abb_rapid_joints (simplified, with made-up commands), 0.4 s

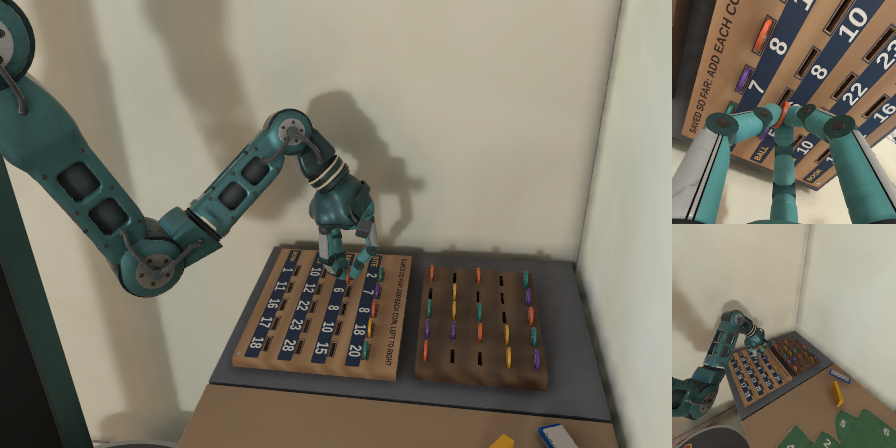R joints -53 15 110 -26 -92 -147, 371 300 58, 3 1 -100, -98 -18 -3, 1, tips 0 -11 153, 6 4 152, -6 4 151. Torso joints 523. Base. Camera 679 -511 628, -32 81 -49, 94 35 -4
MoveAbsJ [-53.0,15.4,110.3,-26.5,-92.0,-146.7], v10, fine, tool0;
g_MoveTo 0.7;
Set_thumb [0.0,-11.4,153.2];
Set_index [6.1,3.5,151.7];
Set_middle [-6.4,3.7,151.1];
Set_torso [523.0];
Set_base [0.0,0.0,0.0];

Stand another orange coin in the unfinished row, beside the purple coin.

MoveAbsJ [-53.0,14.6,108.8,-26.4,-90.3,-145.8], v30, fine, tool0;
g_MoveTo 0.5;
Set_thumb [0.0,6.0,143.5];
Set_index [-6.9,-8.5,141.7];
Set_middle [6.6,-6.8,141.1];
